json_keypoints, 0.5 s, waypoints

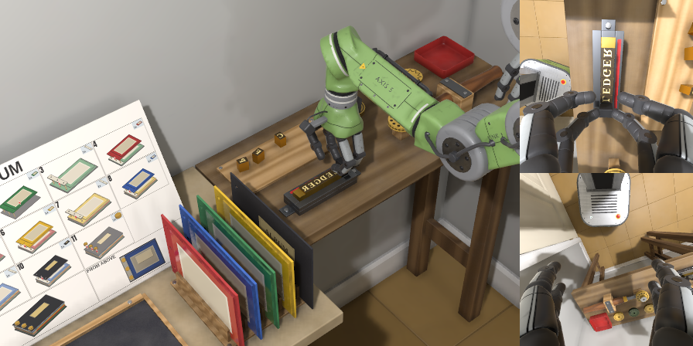R 318 13 241, 0 0 -100, 0 100 0, 126, tips 18 -74 147, 18 74 147, -18 74 147, -18 -74 147. L 452 349 60, -2 7 -100, 95 32 0, 26, tips 18 21 130, 18 -21 130, -18 -16 147, -18 16 147. Base. Camera -685 804 1210, 70 -19 -69, -30 -95 -5
{"right": {"points": [318.3, 13.2, 360.6, 318.0, -60.0, 240.7, 318.1, 86.1, 240.5], "thumb": [18.4, -73.8, 146.7], "index": [18.4, 73.6, 146.7], "middle": [-18.4, 73.6, 146.7], "ring": [-18.4, -73.6, 146.7]}, "left": {"points": [454.9, 340.8, 179.9, 473.7, 356.2, 60.1, 430.1, 341.3, 60.2], "thumb": [18.4, 21.0, 130.4], "index": [18.4, -21.1, 130.4], "middle": [-18.4, -16.3, 146.9], "ring": [-18.4, 15.8, 146.9]}, "base": [0.0, 0.0, 0.000]}

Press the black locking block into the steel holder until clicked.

{"right": {"points": [317.9, 13.4, 360.7, 317.7, -59.8, 240.8, 317.7, 86.3, 240.6]}, "left": {"points": [456.2, 342.1, 171.2, 475.6, 357.6, 51.5, 431.4, 342.8, 51.5], "index": [18.4, -21.3, 130.5], "middle": [-18.4, -1.8, 141.3], "ring": [-18.4, 2.4, 142.0]}, "base": [-0.3, -0.2, 0.000]}
